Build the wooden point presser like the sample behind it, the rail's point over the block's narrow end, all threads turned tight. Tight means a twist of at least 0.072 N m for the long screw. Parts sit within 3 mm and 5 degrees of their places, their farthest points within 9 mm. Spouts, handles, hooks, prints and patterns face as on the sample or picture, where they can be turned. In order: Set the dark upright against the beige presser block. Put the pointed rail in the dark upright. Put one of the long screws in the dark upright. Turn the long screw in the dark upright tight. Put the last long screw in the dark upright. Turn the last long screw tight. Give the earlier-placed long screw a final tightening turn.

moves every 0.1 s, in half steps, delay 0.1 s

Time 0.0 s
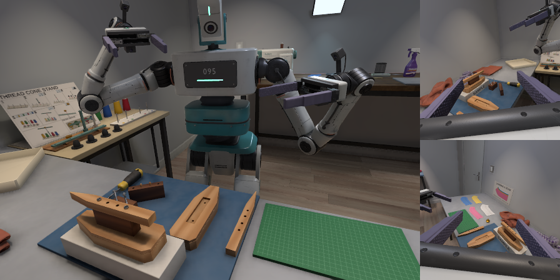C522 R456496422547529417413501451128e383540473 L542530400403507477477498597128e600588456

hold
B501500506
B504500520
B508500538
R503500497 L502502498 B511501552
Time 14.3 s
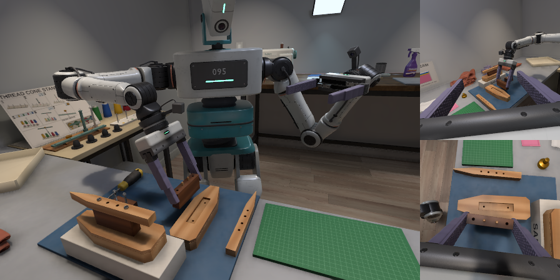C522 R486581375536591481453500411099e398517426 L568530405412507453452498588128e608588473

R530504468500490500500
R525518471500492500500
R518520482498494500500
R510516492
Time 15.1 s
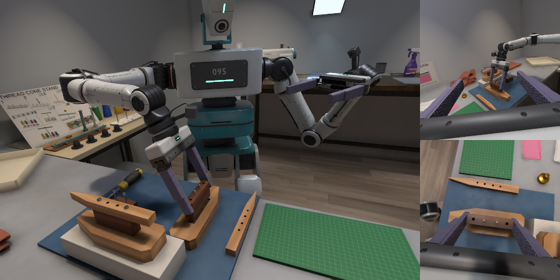C522 R493584368537591484461500408099e405519420 L568530405412507453452498588128e608588473

hold
R500506502500498500500
R500512502
R500514500
R500512500
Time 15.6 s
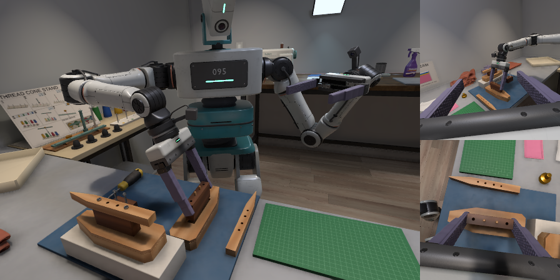C522 R493586368538591484461500408099e405520420 L568530405412507453452498588128e608588473

R500512500
R500512500
R500516500
R500518500
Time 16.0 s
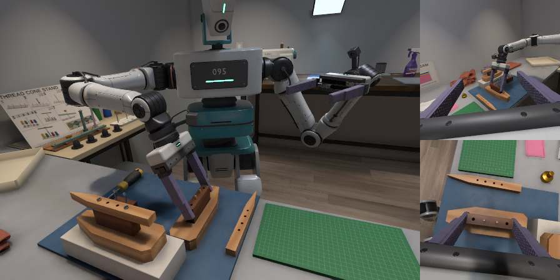C522 R493588368538591484461500408099e405521420 L568530405412507453452498588128e608588473

R500522502
R500532502
R500538502e502510498
R498542502e502510498
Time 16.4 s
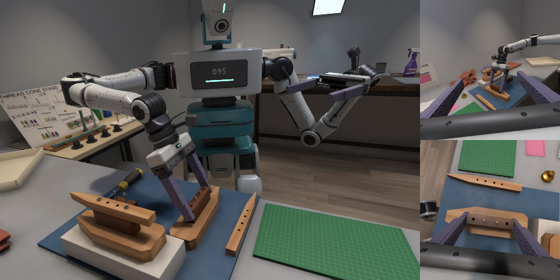C522 R493589368538591484461500408099e405521420 L568530405412507453453498588128e608588473

R498544502e505512497
hold
hold
hold
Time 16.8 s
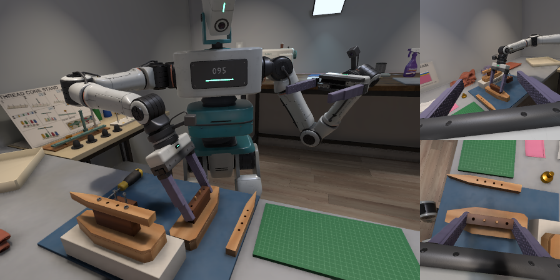C522 R493589368539590483461500408099e405521421 L568530405412507453452498588128e608588474

R498526502 L494508489505498497460
R498510502503500505517 L485516482508496493460
R500504502 L473528474510494490460
R500500500 L463538465516492485460
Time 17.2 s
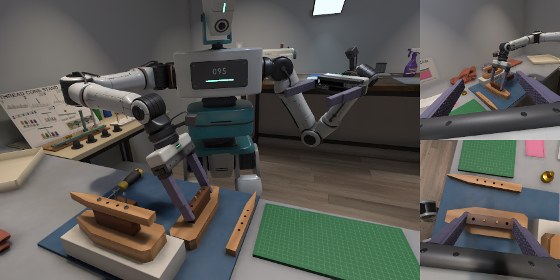C522 R493589368538591484462500408099e405521421 L566532403413511451451497587114e609588474

L451552454523488479460
L442564446528484475460
R500494500 L439570441528482474478e527474453
R498486502 L437572441529482472500e519470433
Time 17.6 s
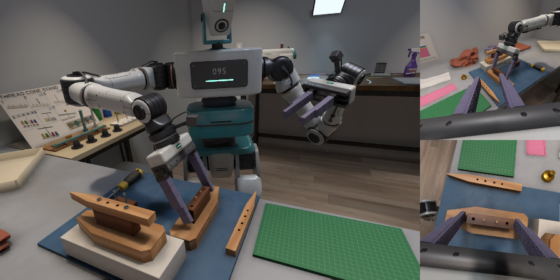C522 R493589368537591485461500408116e406521420 L554545392422534448442490581042e613584471

R496474501500504500500 L438572439529480472500e502466416
R491462504500508500500 L438570439529478472500e480468405
R477454509502516502500 L437570441529476472500e458472401
R462448514503528503460 L437570441527476471500e440474403
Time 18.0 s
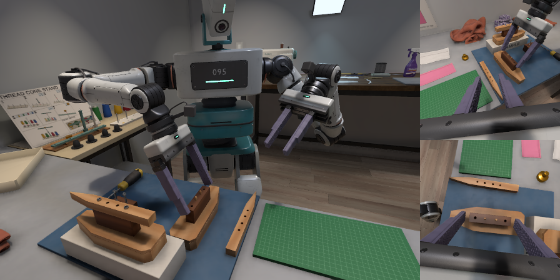C522 R490580369536592482455500411116e403517422 L538562377443564449426487566042e611576447

R446448523503540503460 L439568443525476471500e424474407
R433452526505550505460 L438568445525476471500e427464414
R423458526505556505500 L441566450523478472500e445448422
R417466523503560505460 L451562454520480476500e459440434
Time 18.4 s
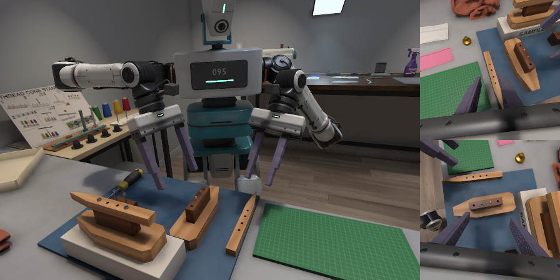C522 R478571373527593475430501428085e397512428 L526575367464581454415493553042e599571433

R413476514502562502462 L463552463514482483500e466452451
R413482505500562502500 L473542474509488488500e466474470
R413492497498560500500 L483530486506494493500e474492486
R416500490496558499500 L491518494503496497500
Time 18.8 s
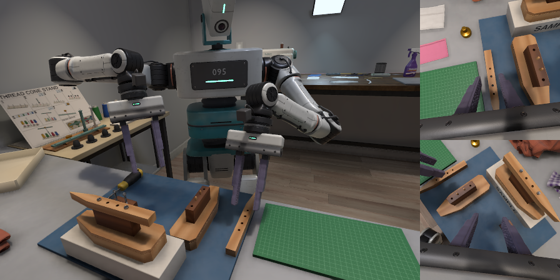C522 R459566376512593466405500467045e389508438 L519586360480589459409499542042e591561422

R427502488496550501500 L497510497
R441502491498540502500 L500506498
R461502493498528500500 L502504500
R476502497498516500500
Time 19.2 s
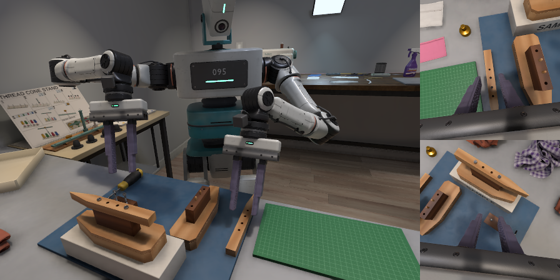C522 R444566373499592461400501504038e384510444 L519588359482590460409500541042e589561421

R488500497
R498500500500502502500
hold
R500500500500500500500
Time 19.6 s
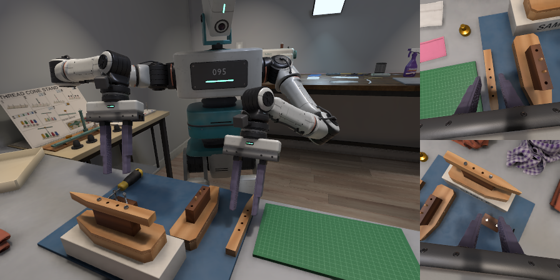C522 R442566373497592461400500507038e384510445 L519588359482590459409500541042e589561421

R500500500
L500506500
L498512500
L498522500
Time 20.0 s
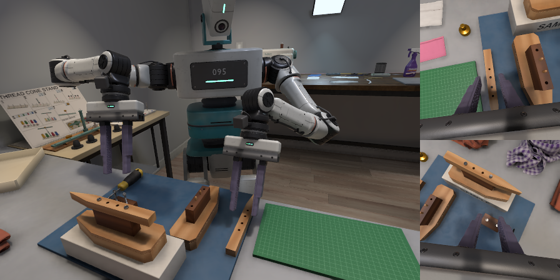C522 R442566373497592461400500507038e384510445 L519589359482590460409500541042e589562421

L498530500
L500532500500502500500
L500530500
L500522500
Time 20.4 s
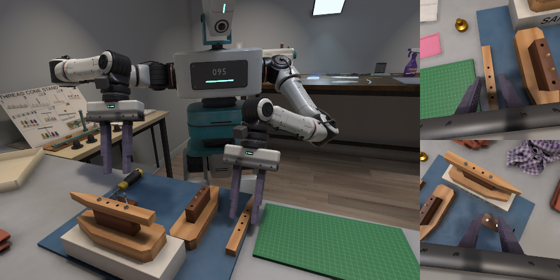C522 R442566373497592461400500507038e384510445 L518596359481590460409500542042e590564423

L500514502
hold
L500502500
L500500500500500500460
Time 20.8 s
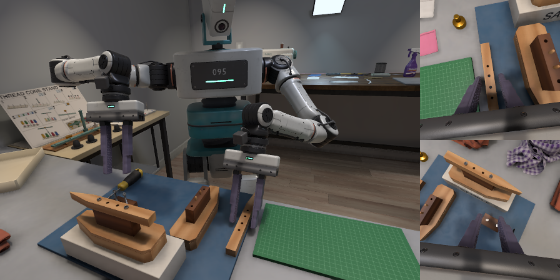C522 R442566373497592461400500507038e384510445 L518598359481590460409500542042e590565424

L500500500500500500460
L500500500500500500460
L500500500500500500473
hold
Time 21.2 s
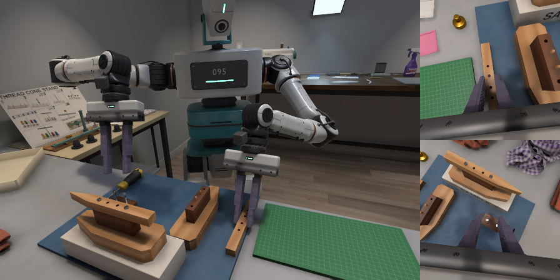C522 R442566373497592461400500507038e384510445 L518598359481590460409500542021e590565424

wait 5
L500494500
L500486500
L496472499
L491460502
L483446504500498500500
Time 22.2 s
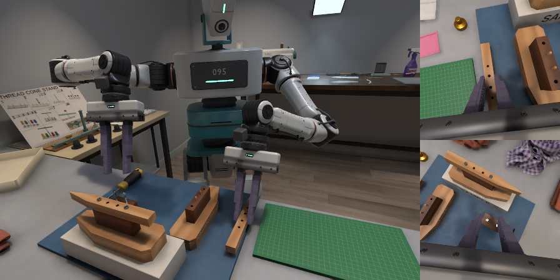C522 R442566373497592461400500507038e384510445 L518595359481590460409500542021e590564423

L474436507e482456469
L461432512e482438461
Re500492502 L448434515e469436462
L436444519500498500500e458440468
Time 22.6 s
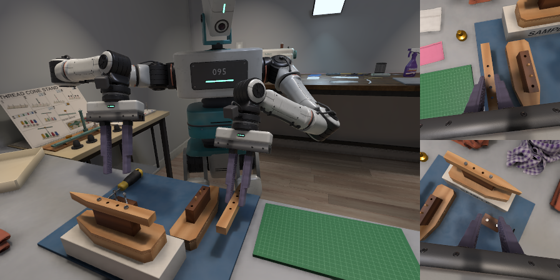C522 R442566373497592461400500507038e384509445 L511580361482589459409500541021e584551415

L430456521e453444473
L435476518500498500500e448470484
L443494516e452490494
L457508511500498502500
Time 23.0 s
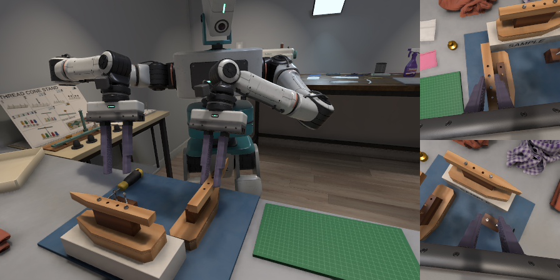C522 R442566373497592461400500507038e384509445 L497572366483590459408500540021e573544411

L470512508
L485514505
L496512501
L500510500
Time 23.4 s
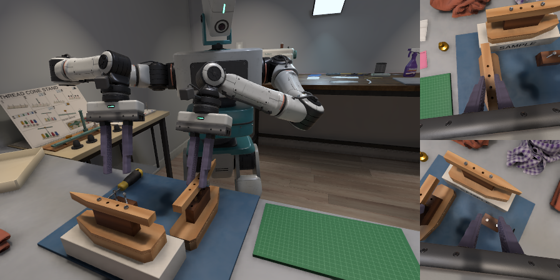C522 R442566373497592461400500507038e384509445 L491575367482589459408500539021e570544411

L500506500
hold
hold
L502506502
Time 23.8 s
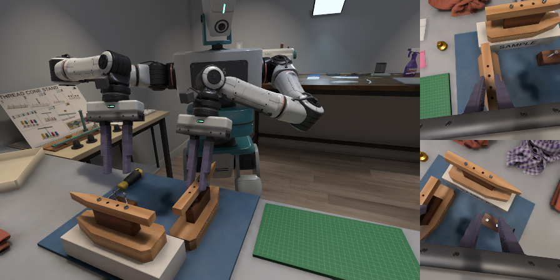C522 R442566373497592461400500507038e384509445 L491576367482589459408500539021e570545411

L502512502
L500514500
L500512500
L500512500500500498500
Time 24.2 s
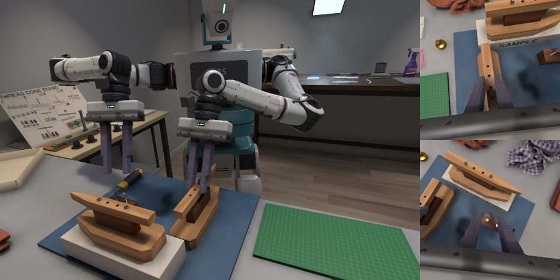C522 R442566373497592461400500507038e384509445 L491578367482589459408500539021e570546412

L500514500
L500518500
L502522500
L502524500
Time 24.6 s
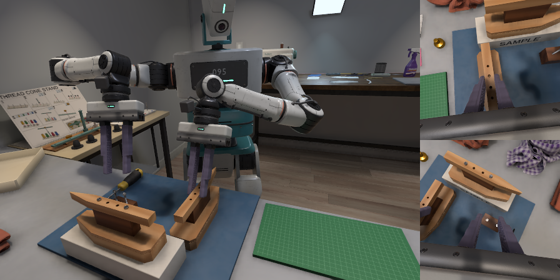C522 R442566373497592461400500507038e384509445 L491581367483589459408500539021e571548412

L502532500
L502538500
L502544500
hold
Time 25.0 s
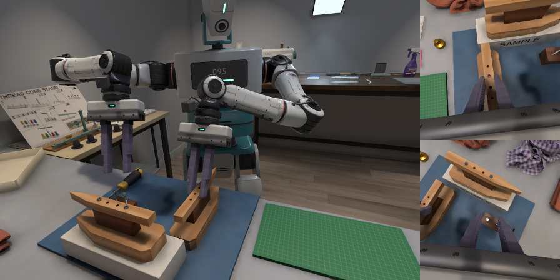C522 R442566374497592460400500507038e384509445 L491581367482588457408500539021e571548412

hold
R499504496504494501500 L502526502
R499504496505488503484 L502512502507500497517
R501506496509478506500 L502504502
